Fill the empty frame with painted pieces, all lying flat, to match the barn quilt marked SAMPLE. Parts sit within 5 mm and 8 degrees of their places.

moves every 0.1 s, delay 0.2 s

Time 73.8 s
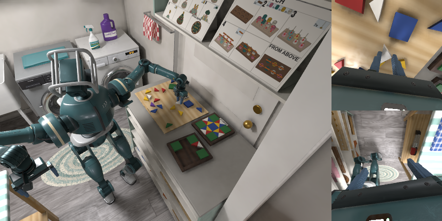C546 R372703334500600499429499429110e303666359 L527765520500600500560500420029e461706558

L502501445500504500500
L501500445500503500500
L501500444500503500500
L501500445499504500500
L502500445499504500500
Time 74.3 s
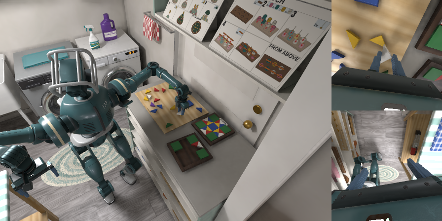C546 R372703334500600499429499429110e303666359 L528765491500600501554501416029e477706549

L502500445500503500500
L502500445500504500500
L502501445500504500500e529499460
L501503445500504499500e527498458
L501506450499503499500e522499458
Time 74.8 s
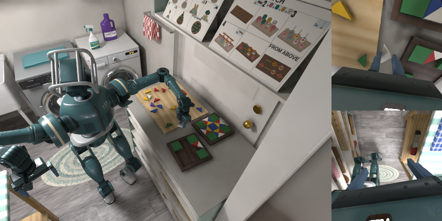C546 R372703334500600499429499429110e303666359 L529765462499600501548501412029e495707531

L501509457499503500500
L501508469499503500500
L501507480500503500500
L501504490
hold
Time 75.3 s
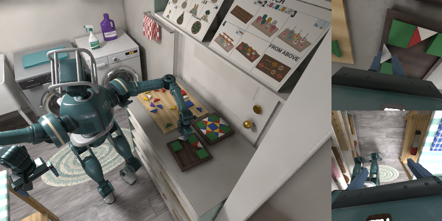C546 R372703334500600499429499429110e303666359 L529768439500600500543500410029e505707511

hold
hold
hold
L500501500499500499500
L500503500498500499500
L500506500
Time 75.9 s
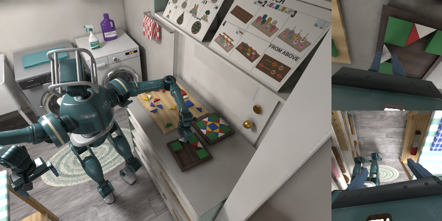C546 R372703334500600500429499429110e303666359 L529769438500600500542501409029e506707509

L500509500
L500509500
L500507501
L499504501
L499502502
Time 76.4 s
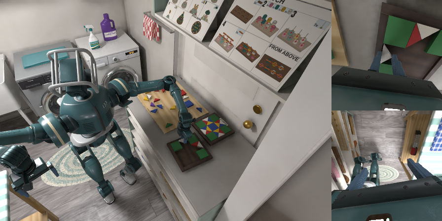C546 R372703334500600500429500429110e303666359 L529772438500600499542499409029e506708509

hold
hold
L500500500500500500504
hold
hold
